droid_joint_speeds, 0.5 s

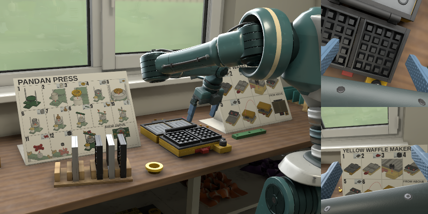R joints 19 76 -23 135 13 -26 -123, 487 -221 393, 89 44 -7, 45 -88 13, 110. L joints 65 46 -83 110 51 -85 -91, 469 206 122, 29 13 -95, 40 -92 0, 106. Torso joints 471. Base. Camera -841 688 563, 93 -23 -29, -23 -97 3

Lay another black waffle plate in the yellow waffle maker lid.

[-0.01, 0.01, 0.01, 0.00, -0.01, 0.01, 0.01, 0.00, 0.01, 0.65, 0.28, 0.33, 0.39, -0.07, 0.28, 0.00, 0.000, 0.000, 0.000, 0.000]
